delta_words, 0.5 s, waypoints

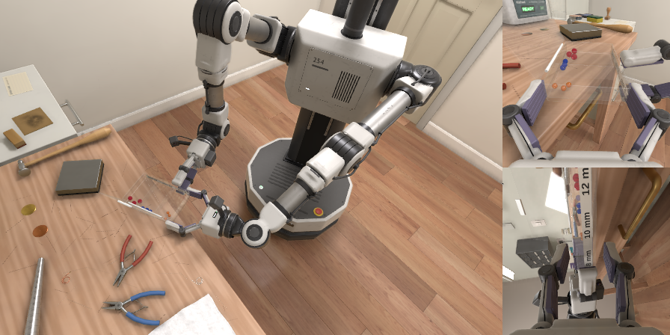R -130 678 466, -38 18 -90, 7 98 17, 44. L -128 681 400, -93 7 35, 35 0 94, 95. Camera 694, 8 78 62, 100 -10 0

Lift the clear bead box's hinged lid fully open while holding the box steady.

R left 3 down 2 near 8 tipaway 0 L right 0 tipaway 0 close 39
